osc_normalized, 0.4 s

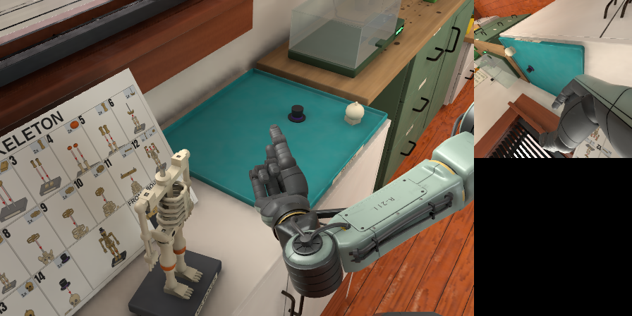R 439 107 187, 61 -63 47, 27 -39 -88, 36, tips 19 18 149, 20 94 150, 8 52 89, -13 48 80. Camera 165 718 694, 38 -68 -63, -87 -49 0

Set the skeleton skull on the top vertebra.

[-0.011, -0.147, -0.028, 0.313, -0.253, -0.181, 0.37, 0.000, 0.000, 0.000, 0.000, 0.000, 0.000, 0.000, 0.000, 0.000, 0.000, 0.000, 0.000]
